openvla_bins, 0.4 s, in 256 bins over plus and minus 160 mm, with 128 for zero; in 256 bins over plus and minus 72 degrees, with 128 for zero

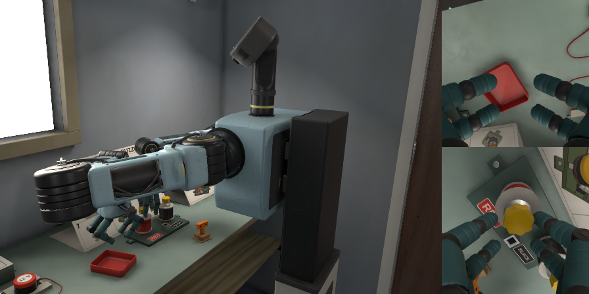R -254 218 1242, -3 97 24, -43 -23 87, 36, tips 18 -26 131, 19 26 131, -19 26 131, -19 -26 131. L -283 256 961, -3 97 24, -71 15 -69, 32, tips 19 24 109, 19 -24 109, -19 -24 110, -19 24 109. Base. Camera 622, 3 -97 -24

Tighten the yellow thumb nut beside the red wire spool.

124 127 131 129 96 120 26 128 131 127 128 124 127 128 124 128 128 132 127 128 128 128 128 128 128 73 128 128 128 128 128 128 128 128 128 128 128 128 128 128 128
